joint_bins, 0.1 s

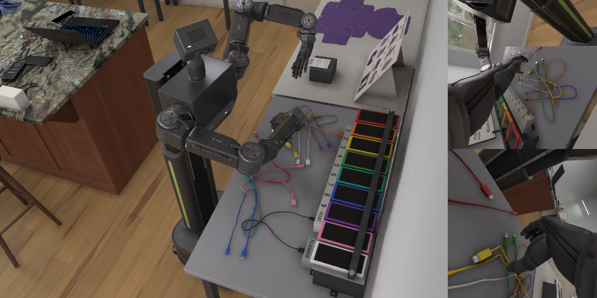R joints 76 -7 -94 83 118 -67 -111, 287 213 74, -1 45 -89, -100 -4 0, 62, tips 12 2 104, 17 76 105, 3 77 105, -10 77 103, -23 78 91. L joints 64 124 -70 111 144 -78 -124, 268 469 214, 40 -2 -91, 13 99 4, 24, tips 46 -87 63, 23 -120 81, 4 -129 86, -15 -121 82, -34 -103 72. Torso joints 742. Base. Camera 984 -962 1370, -47 52 -71, 81 57 -11

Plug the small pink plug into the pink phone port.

128 135 131 135 122 130 143 196 128 128 128 128 128 128 128 128 128 128 128 128 128 128 128 128 128 128 128 128 128 128 77 128 128 128 128 128 128 128 128 128 128 128 128 128 128 128 128 128 128 128
